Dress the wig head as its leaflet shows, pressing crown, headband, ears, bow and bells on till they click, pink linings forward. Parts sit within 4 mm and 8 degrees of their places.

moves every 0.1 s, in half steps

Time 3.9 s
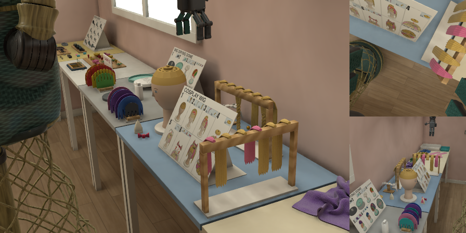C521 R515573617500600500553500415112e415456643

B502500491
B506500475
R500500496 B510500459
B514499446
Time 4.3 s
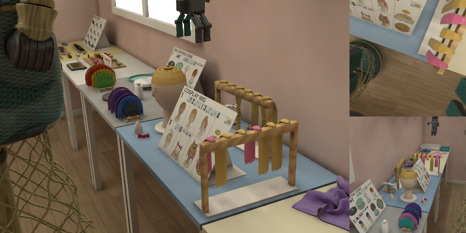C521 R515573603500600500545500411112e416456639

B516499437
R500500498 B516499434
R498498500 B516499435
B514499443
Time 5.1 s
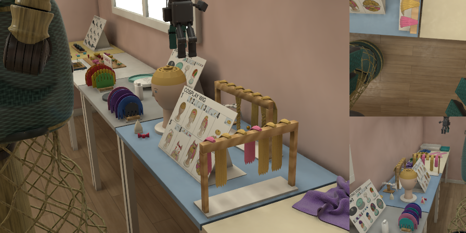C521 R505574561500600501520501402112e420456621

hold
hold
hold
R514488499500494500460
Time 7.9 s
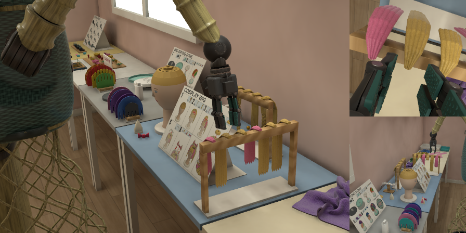C521 R539634571510597478591500541040e465480600

hold
hold
R498498499
hold
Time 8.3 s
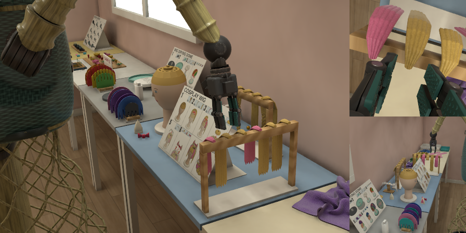C521 R539634571510597478591500541040e465480600

R500500500
hold
hold
R500514502
R502530501
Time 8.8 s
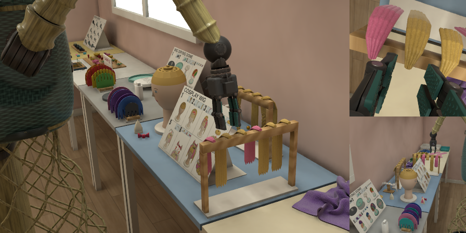C521 R539635571510597478591500541040e466481600

R502536501
R502530500
R498518500
R498506500
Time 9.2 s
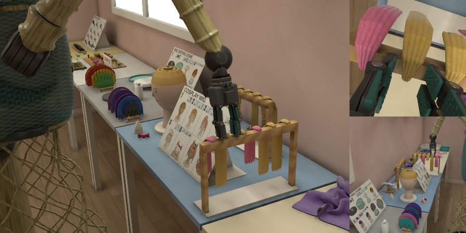C521 R539641571510597478591500541040e470485600

R499500502
R500500502500498500460
hold
hold
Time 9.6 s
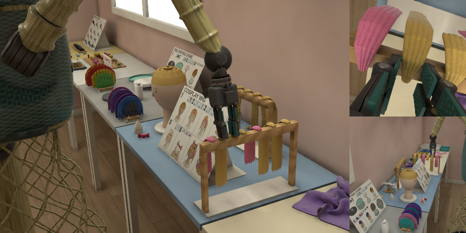C521 R539642571510597478591500542028e470485600

hold
hold
hold
R500478500
R500456502
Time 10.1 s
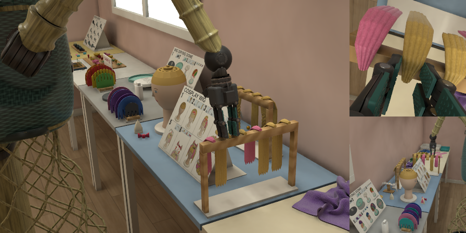C521 R539641571510597478591500542027e469484600

R496452509
R492460520
R484462545500502500500
R475458569500506502500e460470557
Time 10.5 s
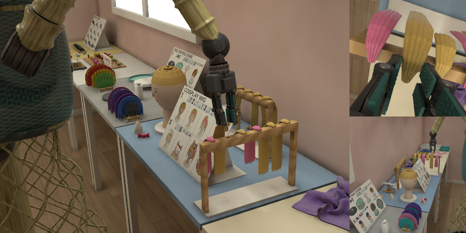C521 R537631576510597478591500541027e462478602

R466452592500506500500
R459446606500508500500
R459446606500508502500
R461448607500508502500
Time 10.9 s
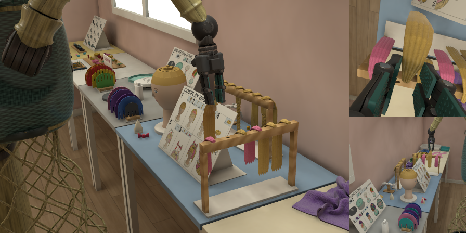C521 R529620597509597477593500536027e450470619

R463450607502508501500
R462448611502508501500e435476564
R463446613500510502500
R463446613500510502500
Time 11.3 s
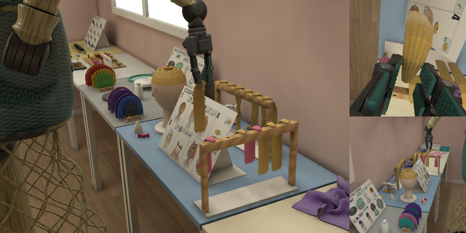C521 R522609621508597477595500530027e435465635

R466446612502510501500
R468446610502512501500e455480500
R470442610503516503500e469480474
R478438608502518501500e480484474
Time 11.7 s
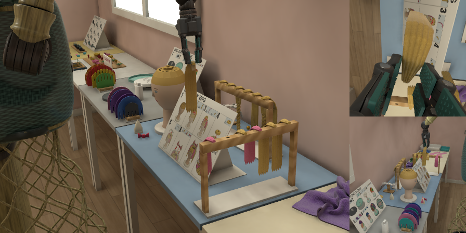C521 R514597645505597476598500521027e424461639

R484438610502522501500e493490477
R492438615502526501500e510496479
R502446616502530501500e529508485
R512458616502532501500e548518495
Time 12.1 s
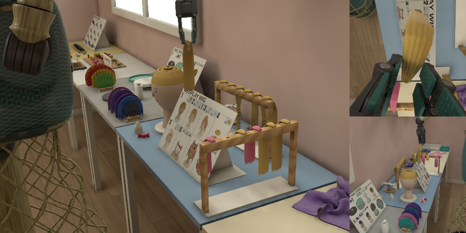C521 R512584669501597476600500502027e424460636

R518478621502532501500e561530508
R517496625504532501500e565538524
R515514628504532501500e571548533
R517524625502532501500e579556533
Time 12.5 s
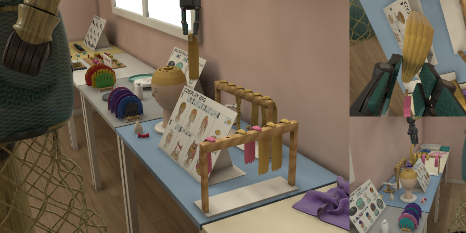C521 R516582696495597478598500478027e437468641

R516534624502528500500e575564542
R516538622504524499500e572568545
R512540622504524499500e567572548
R506540622502524500500e565578549
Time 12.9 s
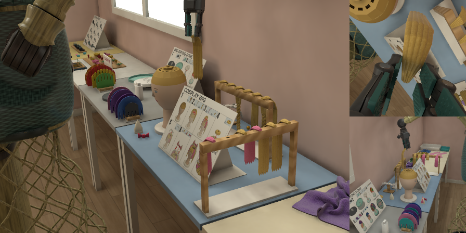C521 R519589722491597480592500460027e452483652

R497546620502522500500e571586541
R490552617502520500500e568590536
R473558607504516499500e554584537
R453562597504514499500e541574534
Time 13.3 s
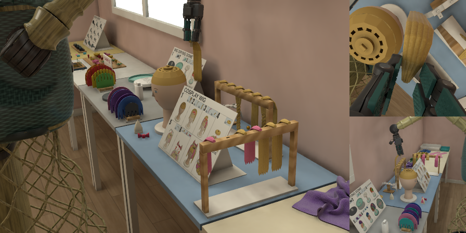C521 R517599744488597481585500448027e465501661

R432564579502512500500e527558529
R423564557e519542520
R432558532502502500500e516528507
R448548514e523526493
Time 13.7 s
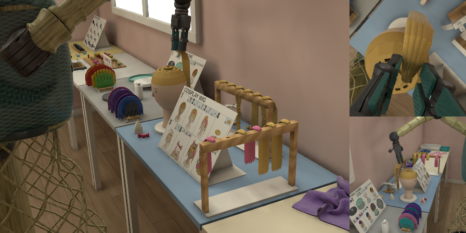C521 R501614760488598482582500443027e470511667

R469538499502502501500e522520487
R486530491e512510491
R494518493e505504497
Re502502500
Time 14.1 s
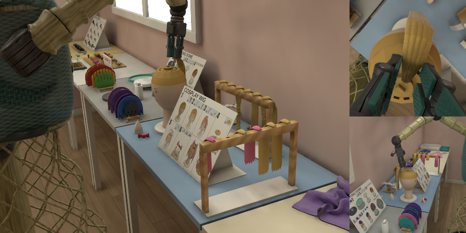C521 R497621760487598483581501442027e473514665

hold
hold
hold
hold
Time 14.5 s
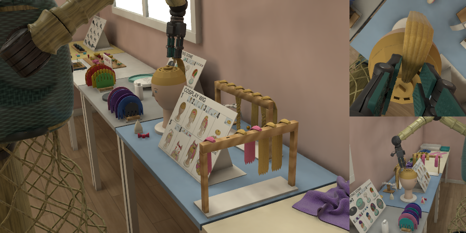C521 R497621760487598483581501442027e473514665

hold
R500500502
hold
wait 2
R498500499
